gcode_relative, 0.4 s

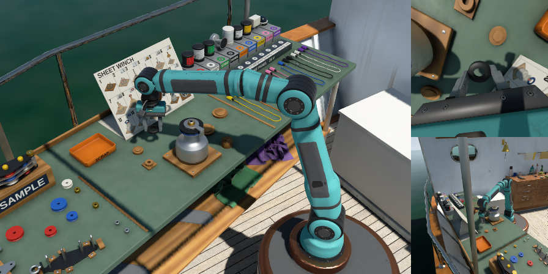R 652 450 80, 0 0 -100, 59 81 0, 48. Base. Camera -597 1037 1168, 64 -43 -64, -56 -83 0

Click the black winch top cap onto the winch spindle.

G91 G1 X-44.8 Y-21.5 Z71.5 A0.0 B0.0 C0.0 S38.2
